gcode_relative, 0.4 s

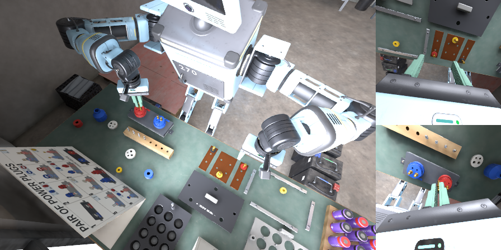R 366 -145 148, 0 1 -100, 60 -80 0, 6. L 377 360 174, -1 -1 -100, 1 -100 1, 68. Base. Camera 686 270 754, -47 -25 -85, -51 86 3

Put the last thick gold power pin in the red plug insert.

T1 G91 G1 X-17.4 Y-20.5 Z-23.3 A-0.1 B-0.1 C0.1 S0.3
